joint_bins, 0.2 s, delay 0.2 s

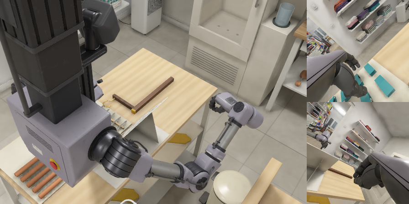R joints 39 27 88 87 -90 -49, 601 -251 1143, 17 47 -87, 29 82 50, 0, tips 13 42 124, 21 52 125, 5 51 125, -12 41 60, -27 38 55. L joints 2 9 99 -30 -92 76, 420 431 897, 1 5 -100, -19 -98 -5, 58, tips 15 -10 124, 24 -83 125, 5 -83 125, -11 -40 66, -27 -37 59. Torso joints 533. Base. Camera -385 -629 2231, 56 40 -73, 63 -78 5

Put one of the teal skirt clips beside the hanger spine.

128 128 128 128 128 128 0 128 128 128 128 128 128 128 128 128 128 128 128 128 128 128 124 133 123 131 129 142 153 128 128 128 128 128 128 128 128 128 128 128 128 128 128 128 128 128 128 128
